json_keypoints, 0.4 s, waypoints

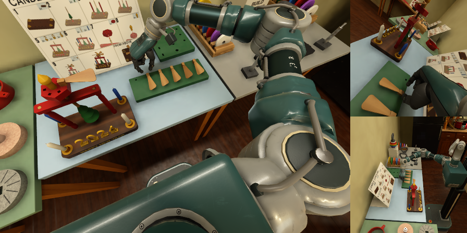R 541 -81 886, -1 0 -100, 3 100 0, 11, tips 15 28 124, 15 65 125, 7 44 74, -10 40 66, -22 39 59. Base. Camera 109 -28 1325, 38 -16 -91, -40 -92 0
{"arm": {"points": [541.4, -81.1, 1005.7, 540.3, -96.8, 885.7, 541.1, -65.5, 885.7], "thumb": [14.9, 28.2, 124.3], "index": [15.3, 65.4, 125.5], "middle": [6.7, 43.6, 73.9], "ring": [-10.1, 40.0, 65.9], "little": [-21.8, 39.3, 59.1]}, "base": [0.0, 0.0, 0.000]}

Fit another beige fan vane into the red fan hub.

{"arm": {"points": [537.5, -83.9, 994.8, 535.1, -99.1, 874.8, 536.2, -67.5, 874.9], "thumb": [15.0, 28.0, 124.4], "index": [15.3, 65.5, 125.5], "middle": [6.6, 42.8, 73.1], "ring": [-10.2, 40.6, 65.3], "little": [-21.4, 39.9, 58.8]}}
